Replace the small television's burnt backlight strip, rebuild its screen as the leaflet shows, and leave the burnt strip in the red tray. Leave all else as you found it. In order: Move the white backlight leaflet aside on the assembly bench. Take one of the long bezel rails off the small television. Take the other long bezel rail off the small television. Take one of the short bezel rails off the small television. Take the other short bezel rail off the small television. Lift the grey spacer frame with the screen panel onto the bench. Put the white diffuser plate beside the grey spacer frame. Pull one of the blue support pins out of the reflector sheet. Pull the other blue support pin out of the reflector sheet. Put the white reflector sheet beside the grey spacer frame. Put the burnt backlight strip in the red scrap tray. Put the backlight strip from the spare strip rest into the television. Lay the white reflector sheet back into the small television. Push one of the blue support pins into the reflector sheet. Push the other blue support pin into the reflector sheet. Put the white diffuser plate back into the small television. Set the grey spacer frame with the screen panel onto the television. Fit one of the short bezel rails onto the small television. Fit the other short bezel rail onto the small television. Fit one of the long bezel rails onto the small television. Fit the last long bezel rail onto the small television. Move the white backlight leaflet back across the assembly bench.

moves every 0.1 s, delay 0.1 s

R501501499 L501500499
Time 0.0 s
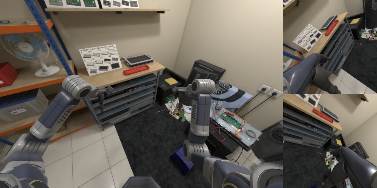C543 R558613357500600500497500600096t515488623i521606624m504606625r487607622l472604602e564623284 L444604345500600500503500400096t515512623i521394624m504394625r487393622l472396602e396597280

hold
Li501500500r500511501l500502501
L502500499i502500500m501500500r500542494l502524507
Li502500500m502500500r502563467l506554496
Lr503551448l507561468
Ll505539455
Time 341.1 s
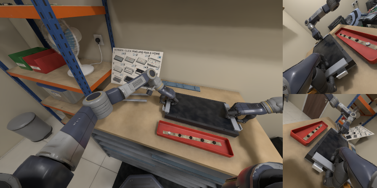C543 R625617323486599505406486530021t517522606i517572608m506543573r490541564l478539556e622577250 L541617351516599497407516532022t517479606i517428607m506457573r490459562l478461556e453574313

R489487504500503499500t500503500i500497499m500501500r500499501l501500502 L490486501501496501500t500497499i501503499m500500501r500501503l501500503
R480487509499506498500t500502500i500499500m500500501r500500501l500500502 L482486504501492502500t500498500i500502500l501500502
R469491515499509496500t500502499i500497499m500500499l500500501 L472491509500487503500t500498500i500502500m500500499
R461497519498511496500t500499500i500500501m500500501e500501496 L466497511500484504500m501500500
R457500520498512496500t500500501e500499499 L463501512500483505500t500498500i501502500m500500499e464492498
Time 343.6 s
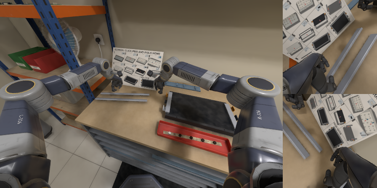C543 R525610376505597475479526594018t517524607i517570608m506544575r490541566l479539560e587552306 L451613384491597478462476411018t517476606i517430608m506457575r490460566l479461559e408553304

R459506521496512499500 L464502513496483501500e510500505
R461508520496512500500 L464504512496483501500
R465510517497511500500 L467505510496485501500
R475516509498508500500 L476512504497489501500
R485520502499505500500 L486517499498493501500
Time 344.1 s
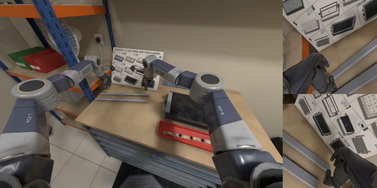C543 R504615386499594466501534594018t517524607i517570608m506544575r490541566l479539560e557555316 L432616391498594467491467406018t517476606i517430608m506457575r490460566l479461559e413555306

R494518498 L494516496
R499512496 L499512496
R501507497 L501507496
hold
hold
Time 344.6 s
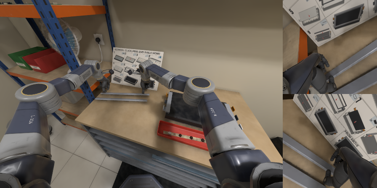C543 R501622386498594466503534594018t517524607i517570608m506544575r490541566l479539560e551560317 L430622390499594466495466406018t517476606i517430608m506457575r490460566l479461559e412558306

R501500498
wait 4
L501500499
R502500499
R503500499 L502500498
hold
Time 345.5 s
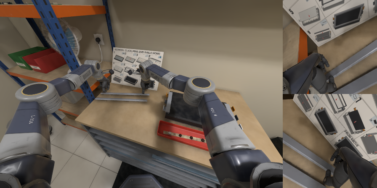C543 R501622386498594466503534594018t517524607i517570608m506544575r490541566l479539560e552560317 L430622390498594466495466406018t517476606i517430608m506457575r490460566l479461559e412558306

hold
hold
R500504497 L500503497
R500508497 L501506496501499500500
R501511496 L501509495
R500511495500501499500 L500510494
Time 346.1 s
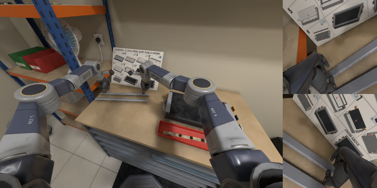C543 R502623386498594466503534594018t517524607i517570608m506544575r490541566l479539560e552560317 L430623389499594466496466406018t517476606i517430608m506457575r490460566l479461559e411559306

R500510496e498501500 L501509495
R500507497 L501506497
R501503498
L500501498
hold
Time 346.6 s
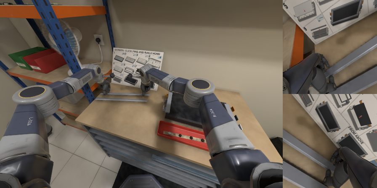C543 R501627385499594466504534594018t517524607i517570608m506544575r490541566l479539560e553562317 L430627388499594467496467406018t517476606i517430608m506457575r490460566l479461559e409560305

Rt500504500i500496500 Lt500496500i500505499
Rt501505500i501495500 Lt500495500
Li501505500
R501502497i501495500 Li501505500
Rt500499499i500499499m500500499 Lt500503500i500502500
Rt499502498i500496498m500500498r500500499l500500498 Lt500500499i500502498m500500499
